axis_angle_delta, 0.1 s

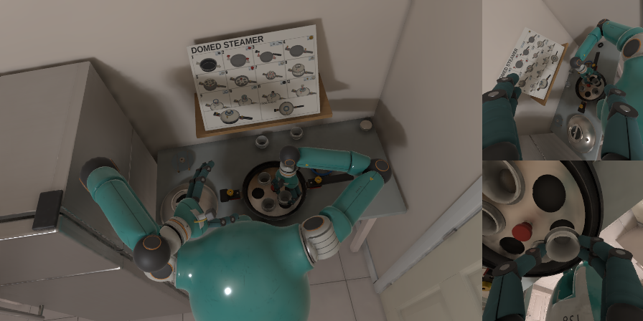R 295 -178 948, -17 11 -98, -71 -71 4, 44, tips 0 -31 146, 12 30 147, -12 30 147. L 103 10 1434, 70 -55 -45, -67 -29 -68, 126, tips 0 75 145, 12 -74 147, -12 -74 147. Base. Camera -279 -93 2178, 53 5 -85, -11 -99 -12

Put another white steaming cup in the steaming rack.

right position: -0.1 -0.1 -0.3; rotation: -0.71 -0.70 0.00 0.5; gripper: 2.9; thumb: 0.0 0.9 -0.2; index: 0.0 -0.7 -0.1; middle: 0.0 -0.7 -0.1
left position: 0.1 0.0 0.0
base: 0.0 0.0 0.0
